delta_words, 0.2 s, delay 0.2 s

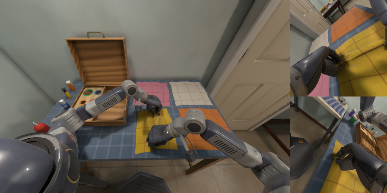R 53 519 177, -2 100 1, -100 -2 4, 0, tips 17 50 120, 23 61 125, 5 58 125, -13 54 122, -28 56 109. L 54 521 371, 7 100 1, -99 7 -14, 7, tips 16 -41 120, 21 -61 123, 4 -65 124, -13 -64 122, -27 -66 110. Base. Head 14 46. Camera 534, 0 72 69, 100 0 0

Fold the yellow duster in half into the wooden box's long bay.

R down 1 open 1t502521486i497479491m500492496r500500500l500500500 L down 2 tipaway 0 open 14t499512504i500495502m500498501r500500500l500500500 B500500500
